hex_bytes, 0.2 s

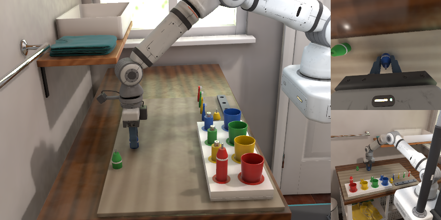R -118 536 1009, 0 100 0, -1 0 100, 27. Base. Camera 570, -2 40 92, 100 4 0

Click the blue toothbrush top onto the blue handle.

700839749800800800FF6800800800
